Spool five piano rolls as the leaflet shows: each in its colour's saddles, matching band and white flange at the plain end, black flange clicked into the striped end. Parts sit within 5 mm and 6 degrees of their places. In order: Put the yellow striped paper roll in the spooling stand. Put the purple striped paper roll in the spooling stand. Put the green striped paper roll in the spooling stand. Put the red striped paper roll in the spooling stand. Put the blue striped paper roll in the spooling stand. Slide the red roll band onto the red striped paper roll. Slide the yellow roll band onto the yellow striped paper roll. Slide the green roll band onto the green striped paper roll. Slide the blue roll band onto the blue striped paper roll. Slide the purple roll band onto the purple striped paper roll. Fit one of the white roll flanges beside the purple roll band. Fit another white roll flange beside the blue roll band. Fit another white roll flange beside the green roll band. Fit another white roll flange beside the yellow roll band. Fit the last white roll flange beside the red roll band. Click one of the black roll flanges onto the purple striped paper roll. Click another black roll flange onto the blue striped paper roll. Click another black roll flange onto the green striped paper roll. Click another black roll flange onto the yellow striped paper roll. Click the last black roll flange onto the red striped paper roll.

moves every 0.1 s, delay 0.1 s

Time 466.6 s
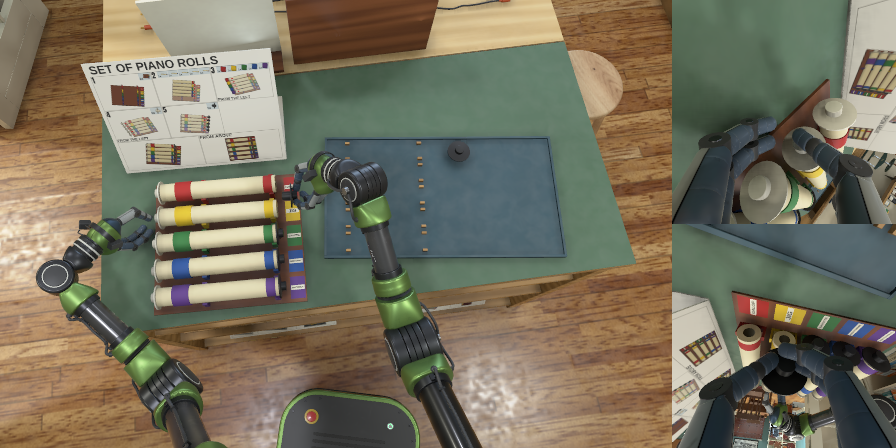C573 R479769353449586493536514408008t500485645i512503644m488518647e541755265 L383790340545574549532435569017t500518645i512483646m488484647e414776242

L505499499
hold
hold
hold
hold
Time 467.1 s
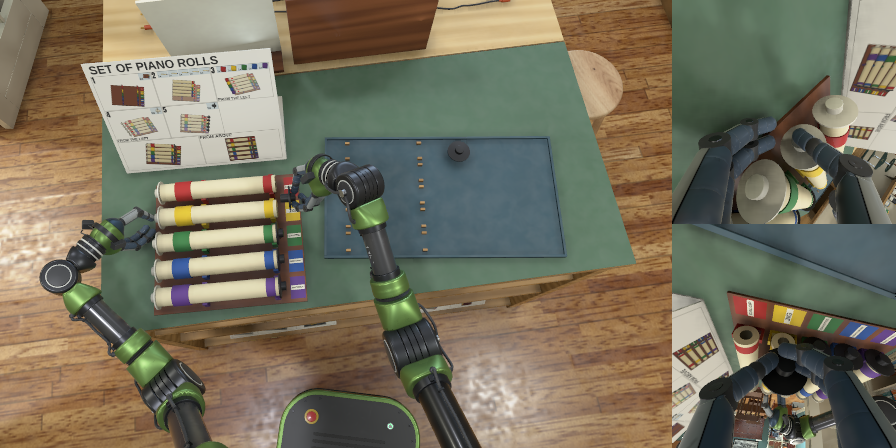C573 R478772353449586493536514408008t500485645i512503644m488518647e541756264 L384790340545575549532435569017t500518645i512483646m488484647e415777242

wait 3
R504491501501500500500 L495498499
R507484503502500501500 L490498498
R507487501501500500500 L492498498
R504496497 L499499499500500499500
R499506495499500499500 L506499500
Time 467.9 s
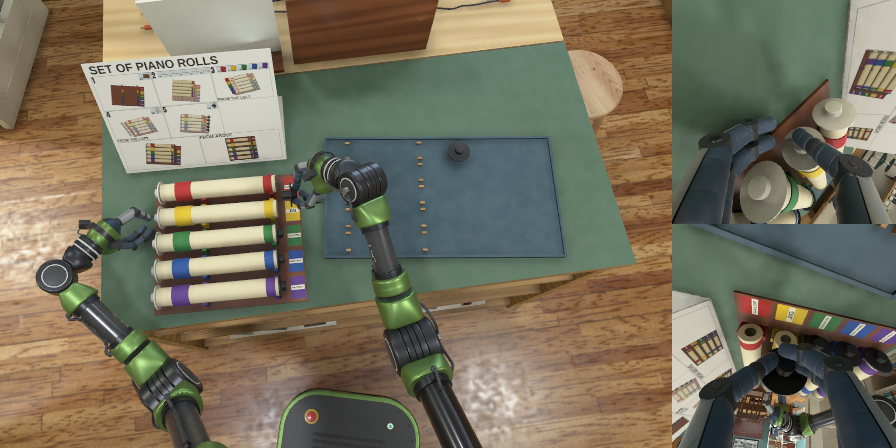C573 R480768354449586494536515408008t500485645i512503644m488518647e541755265 L382790340545574549532435569017t500518645i512483646m488484647e414776242

R495511496 L509499500
R495509497 L508499499
L505499499
hold
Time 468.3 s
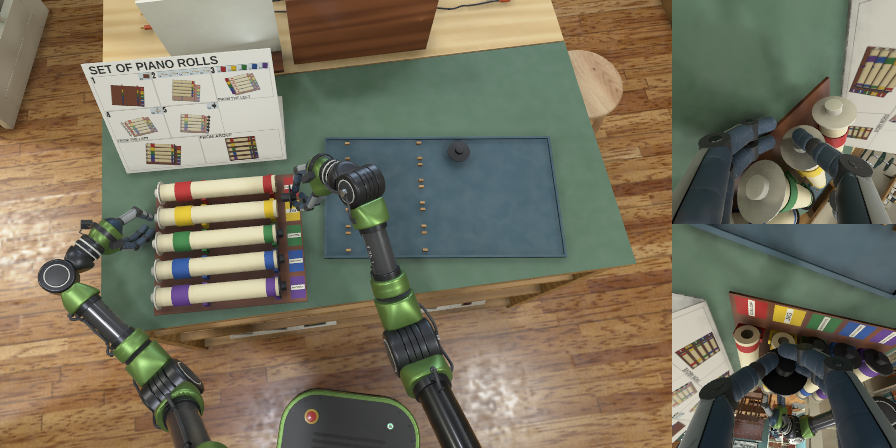C573 R479771353449586493536514408008t500485645i512503644m488518647e541756264 L384790340546574549531435569017t500518645i512483646m488484647e415777242

hold
hold
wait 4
R505491502501500501500 L495498498
R509484504 L490498498
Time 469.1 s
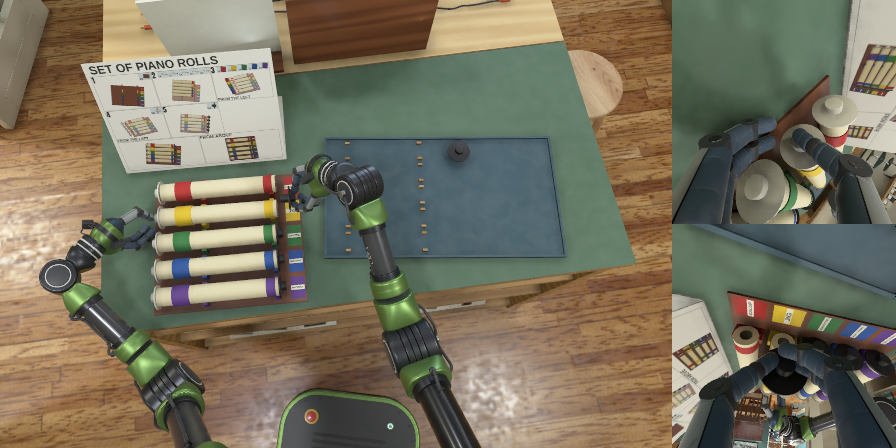C573 R478771353449586493536514408008t500485645i512503644m488518647e541756264 L384790340546574549531435569017t500518645i512483646m488484647e415777242

R508487502 L493498498
R503496497499500500500 L500499499
R498506495 L506499499500499501500
R495510495 L509499499
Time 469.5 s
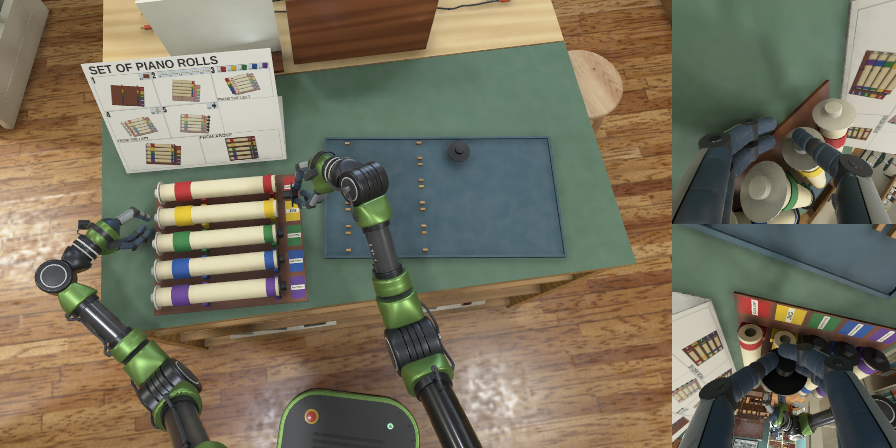C573 R480769354449586493536514408008t500485645i512503644m488518647e541755265 L382790340546574549531435569017t500518645i512483646m488484647e414776242

R495509497 L508499499
L505499499500500500500
hold
hold
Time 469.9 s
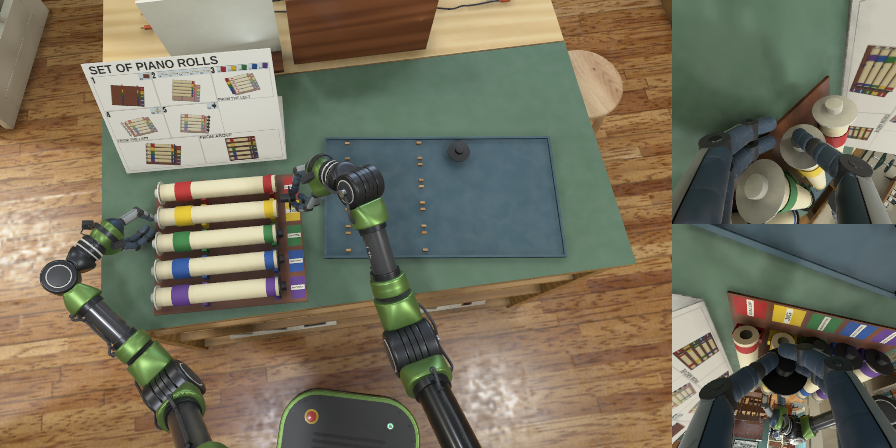C573 R478771353449586493536514408008t500485645i512503644m488518647e541756264 L384790340545574549531435570017t500518645i512483646m488484647e415777242

R501499498
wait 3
R501499499
hold
hold
R505491502501500500500 L495498499
R509484504502500501500 L490498498
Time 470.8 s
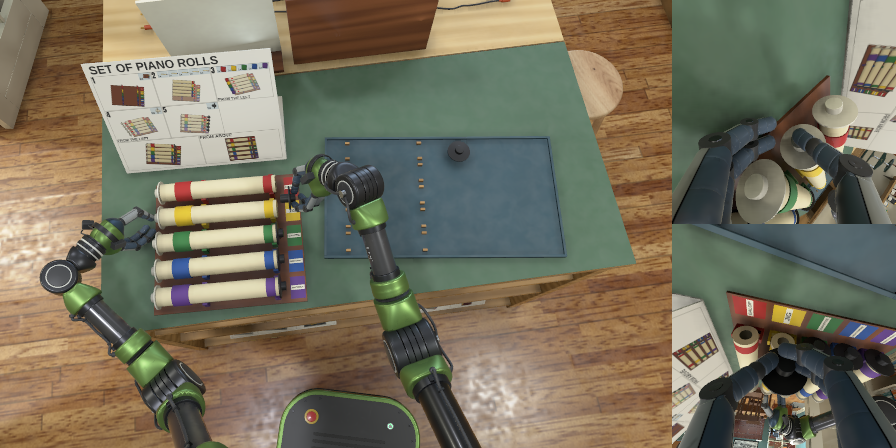C573 R478772353449586493536514408008t500485645i512503644m488518647e541756264 L384790340545574549531435569017t500518645i512483646m488484647e415777242

R508487502501500501500 L492498498
R503496497499500500500 L499499498
R497506495 L506499499
R494510495 L509499500
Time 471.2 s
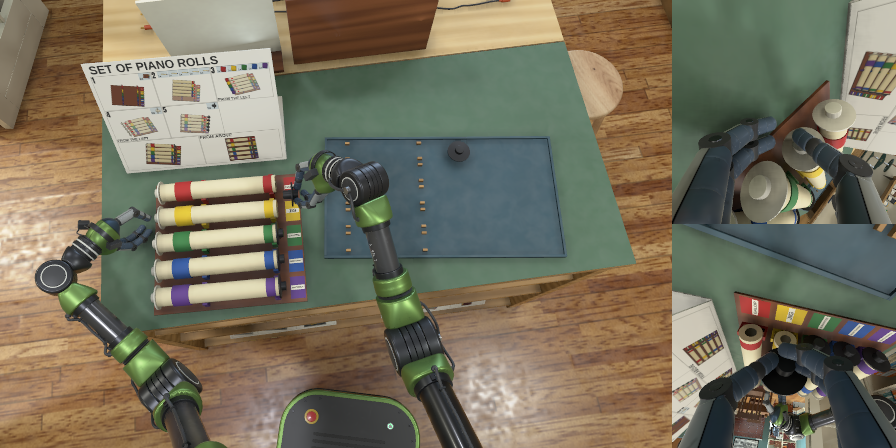C573 R480769354449586493536514408008t500485645i512503644m488518647e541755265 L382790340545574549531435569017t500518645i512483646m488484647e414776242

R495509497 L508499500
R498505498
hold
hold
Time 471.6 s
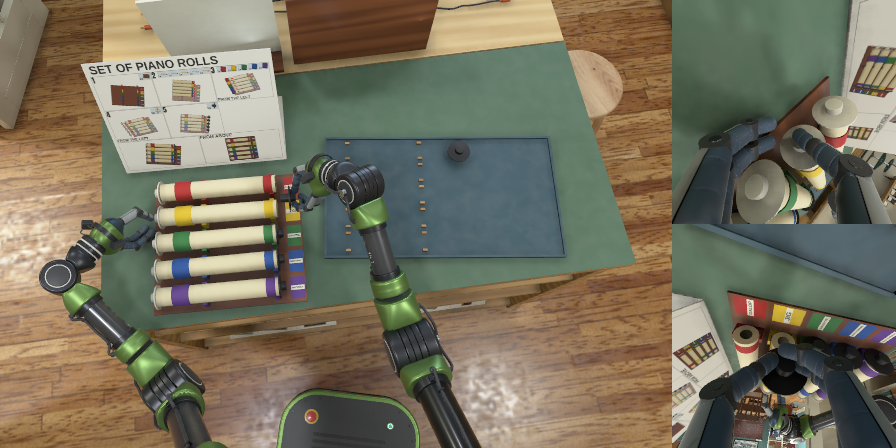C573 R478771353449586493536514408008t500485645i512503644m488518647e541756264 L384790340545574549531435570017t500518645i512483646m488484647e415777242

hold
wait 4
R505491501501500500500 L495499498
R508485503502500501500 L490499498
R507487501501500500500 L492498498
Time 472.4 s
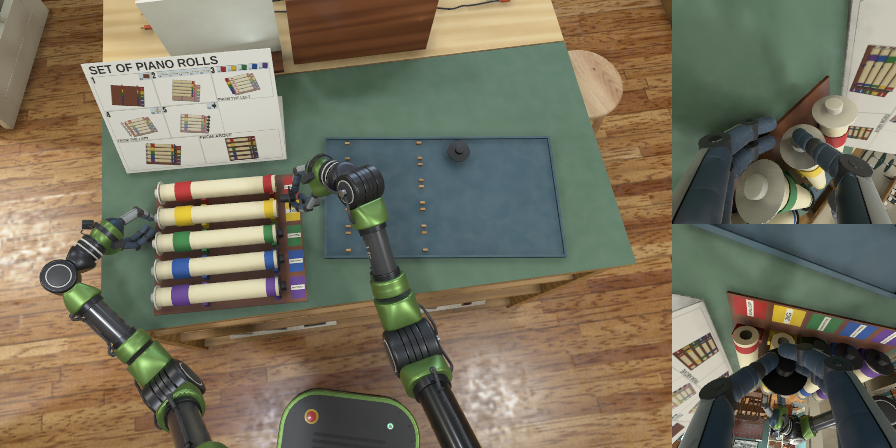C573 R478771353449586493536514408008t500485645i512503644m488518647e541756264 L384790340545574549531435569017t500518645i512483646m488484647e415777242

R503496497 L499498498
R498505495499499499500 L506499499
R495510496 L509499499
R496509497 L508499500
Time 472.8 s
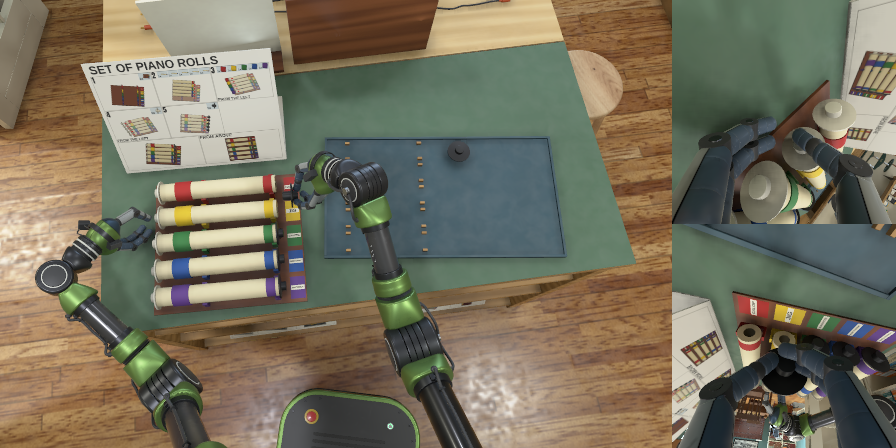C573 R480769353449586493536514408008t500485645i512503644m488518647e541755265 L382790340545574549531435569017t500518645i512483646m488484647e414776242

hold
hold
hold
hold
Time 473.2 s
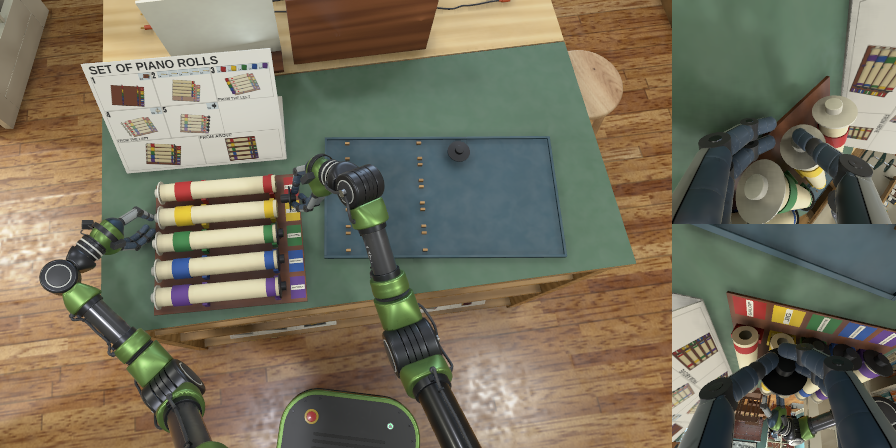C573 R478771353450586493537514408008t500485645i512503644m488518647e541756264 L384790340545574549531435569017t500518645i512483646m488484647e415777242

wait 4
R504491502501500501500 L495499498
R508484504 L490499498
R507487502 L493498498
R503496497500501500500 L500498498
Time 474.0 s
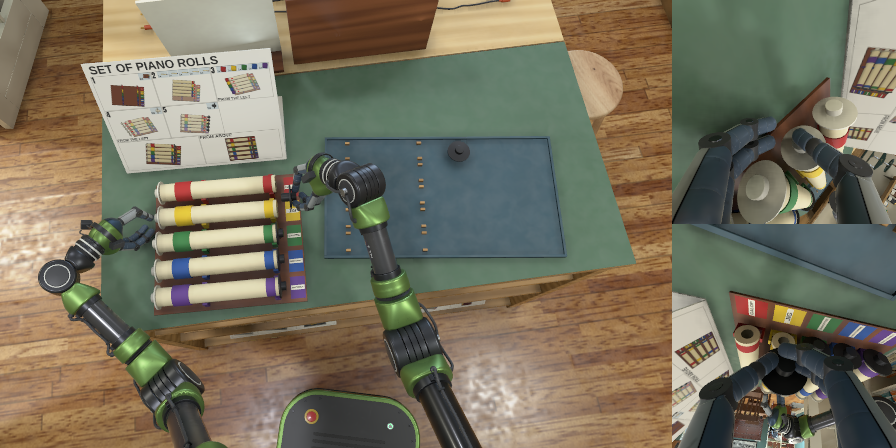C573 R479770354449586493537515408008t500485645i512503644m488518647e541755265 L383790340545574549531435569017t500518645i512483646m488484647e414777242

R498506495 L506499499
R495510495499500500500 L509499499
R495509497 L508499499
hold
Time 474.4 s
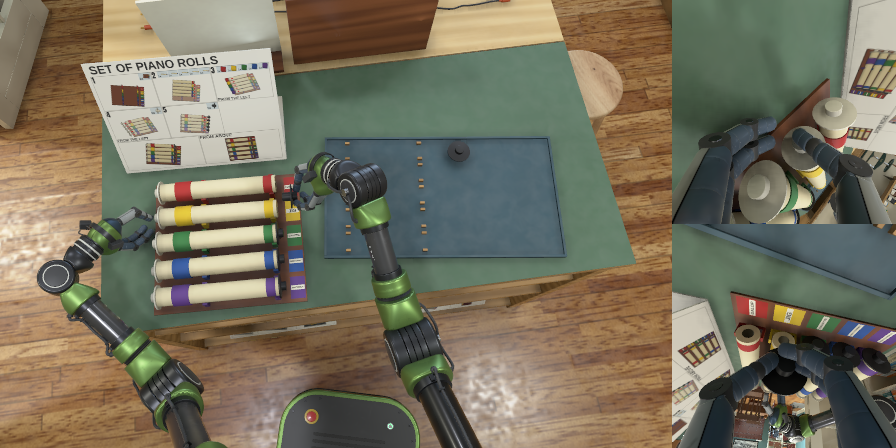C573 R479770353449586493536514408008t500485645i512503644m488518647e541756264 L383790340545574549531435569017t500518645i512483646m488484647e415777242

hold
hold
hold
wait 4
R505491502501500501500 L494499499
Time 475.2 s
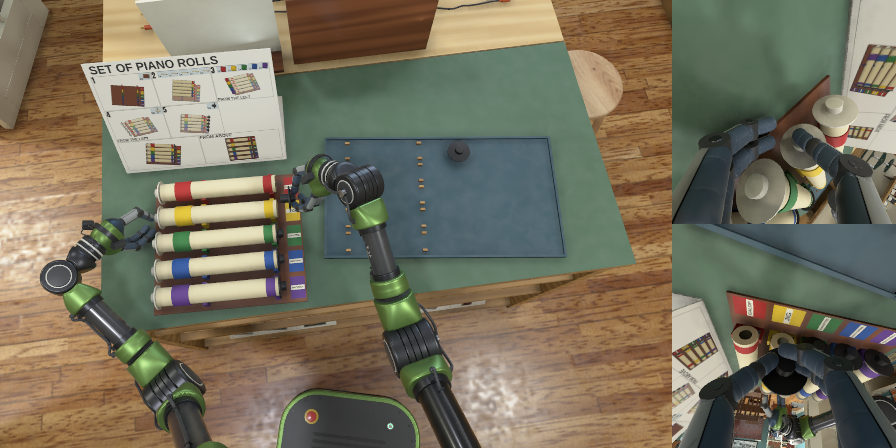C573 R478772353449586492537514408008t500485645i512503644m488518647e541756264 L384790340545574549531435569017t500518645i512483646m488484647e415777242

R509484504502500501500 L490499498
R508487502501500500500 L492498499
R503496497 L499498499
R497506495499500499500 L506499499
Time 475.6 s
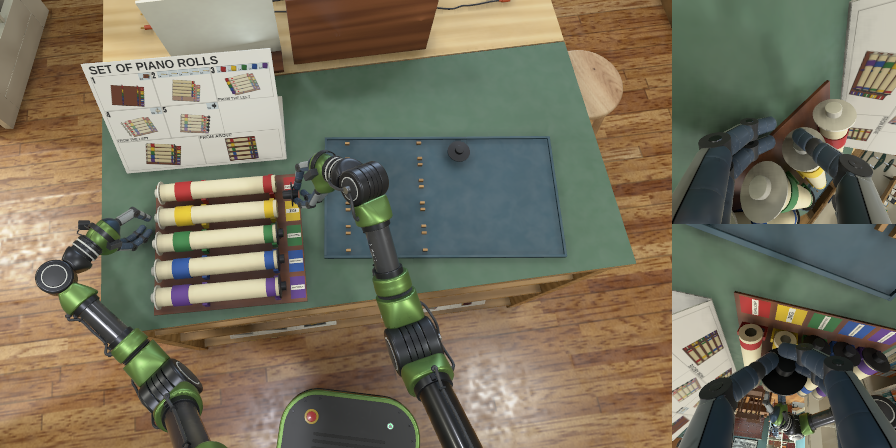C573 R480768354449586494537515408008t500485645i512503644m488518647e541755265 L382790340545574549531435569017t500518645i512483646m488484647e414776242

R494510495 L509499500
R495509496 L508499499
hold
hold
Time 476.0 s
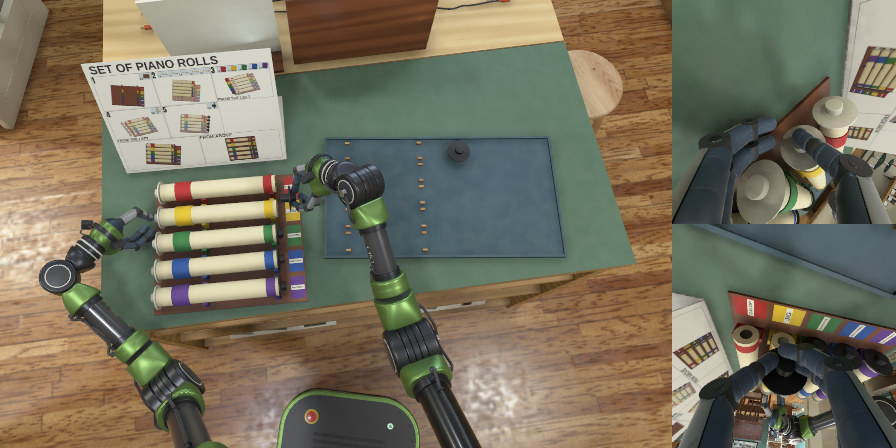C573 R478771353449586493537514408008t500485645i512503644m488518647e541756264 L384790340545574549531435570017t500518645i512483646m488484647e415777242

hold
R501499499
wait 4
R505490502501500501500 L495498499
R509484504 L490498499
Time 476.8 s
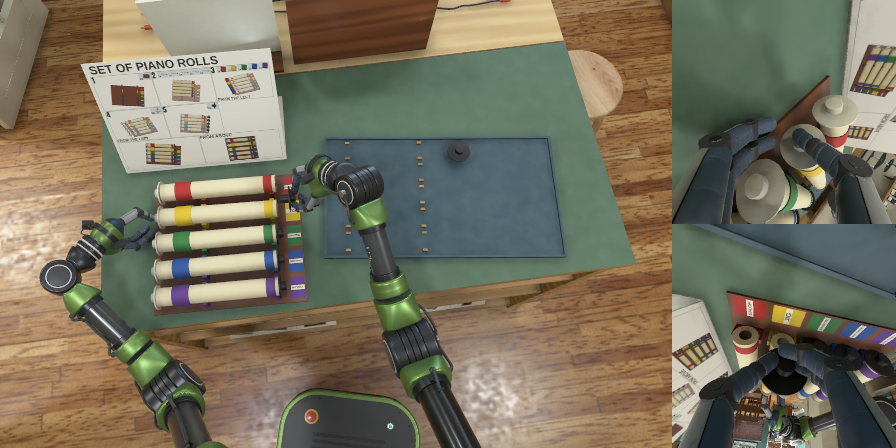C573 R478772353449586493537514408008t500485645i512503644m488518647e541756264 L384790340545574549531435569017t500518645i512483646m488484647e415777242

R508487502 L492498499
R503496497499500500500 L500499499
R497506495 L506499499
R494510495 L509499499
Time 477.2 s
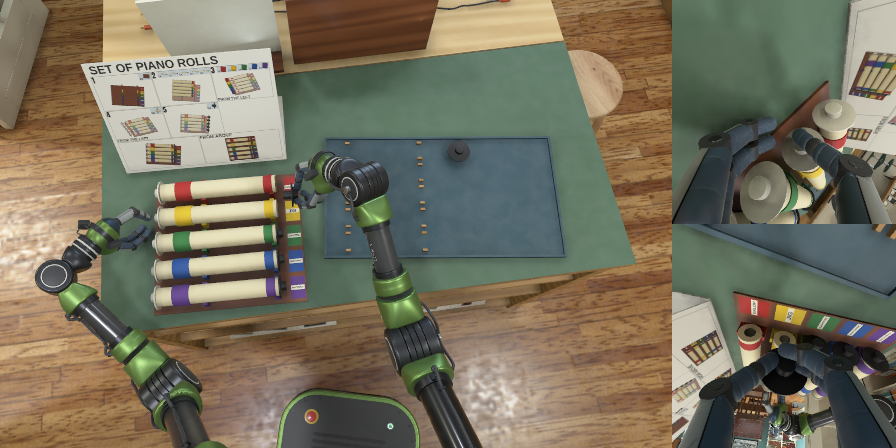C573 R480769354449586493537514408008t500485645i512503644m488518647e541755265 L382790340545574549531435569017t500518645i512483646m488484647e414776242

R495509497 L508499499
hold
hold
hold
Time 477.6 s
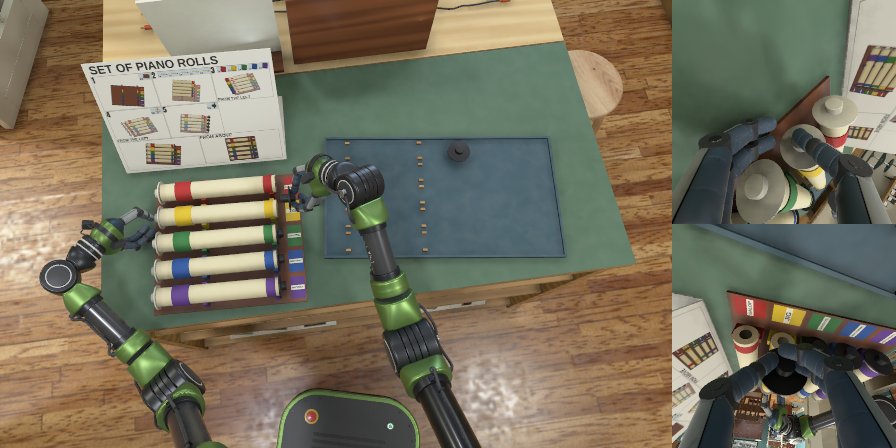C573 R478771353449586492537514408008t500485645i512503644m488518647e541756264 L384790340545574549531435569017t500518645i512483646m488484647e415777242

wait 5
R505491501501500501500 L494498499
R508485503502500501500 L490498498
R507487502 L492498498
R503496497500500499500 L500499498
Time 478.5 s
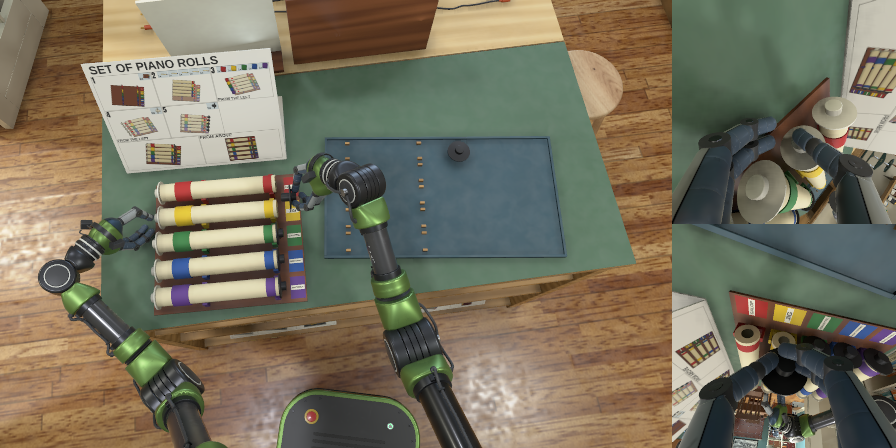C573 R479770354449586493536515408008t500485645i512503644m488518647e541755264 L383790340545574549531435569017t500518645i512483646m488484647e414777242

R498506495499500499500 L506499499
R495511495 L509499500
R496509497 L508499500
L505499499500501500500
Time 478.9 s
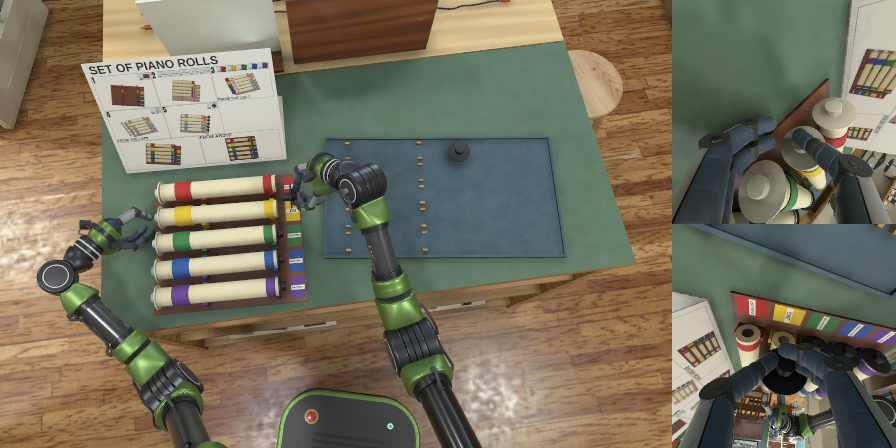C573 R479770353449586493536514408008t500485645i512503644m488518647e541756264 L383790340545574549531435569017t500518645i512483646m488484647e415777242

hold
hold
hold
hold
